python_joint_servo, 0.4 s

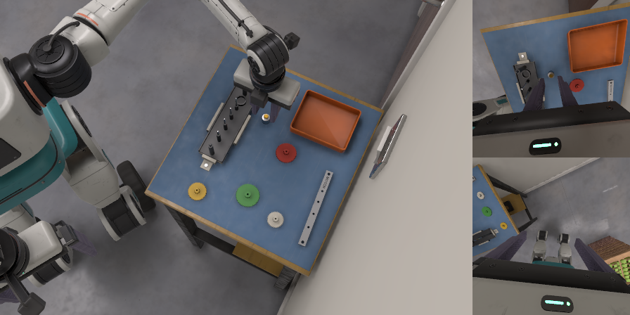R joints 125 1 -89 79 -55 98 -99, 367 62 1100, 0 0 -100, 0 -100 0, 128. L joints 95 115 -94 111 88 -92 -63, 237 571 864, 0 0 -100, 86 51 0, 34. Torso joints 301. Base. Camera 616 292 1950, -28 14 -95, 53 85 -3
right.servo_j([2.188, 0.020, -1.549, 1.376, -0.967, 1.711, -1.735])
right.gripper.move(0.128)
left.servo_j([1.665, 2.006, -1.636, 1.937, 1.541, -1.600, -1.107])
left.gripper.move(0.034)
torso.move(0.301)
base.move(0.000, 0.000, 0.000)

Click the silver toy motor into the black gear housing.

right.servo_j([2.198, 0.015, -1.542, 1.355, -0.959, 1.728, -1.743])
left.servo_j([1.638, 2.011, -1.655, 1.924, 1.536, -1.555, -1.124])
torso.move(0.293)
base.move(0.000, 0.000, 0.001)
